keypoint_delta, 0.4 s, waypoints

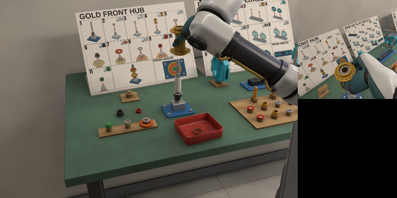R 78 235 732, -58 71 41, 58 0 82, 10, tips 15 28 124, 15 62 126, 7 45 63, -10 42 56, -22 42 51. Base. Camera 458, -2 50 87, 100 4 0

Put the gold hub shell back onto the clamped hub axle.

R495577500506499510495499493t502518495i503483494m500500500r500500500l500500500
